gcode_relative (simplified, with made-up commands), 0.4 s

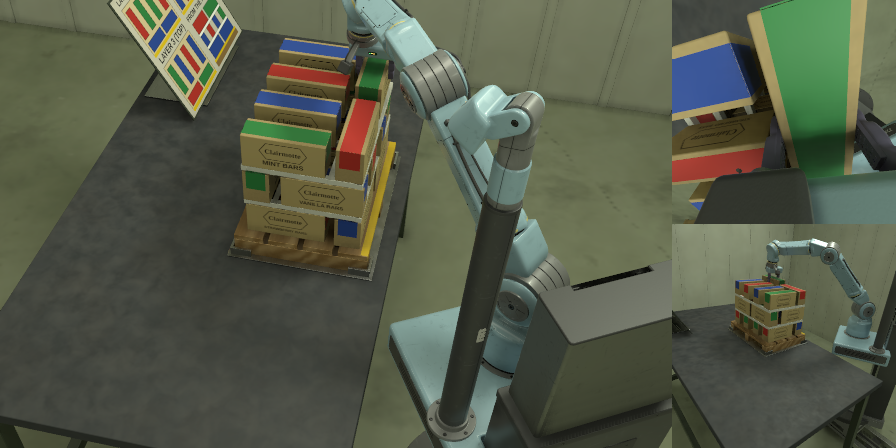R 657 116 1052, 15 -9 -99, -51 -86 0, 57. Base. Camera -735 663 2072, 66 -24 -71, -31 -95 3

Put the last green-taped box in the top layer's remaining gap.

G91 G1 X-0.4 Y-0.6 Z-20.1 A0.0 B0.0 C0.0 S47.2
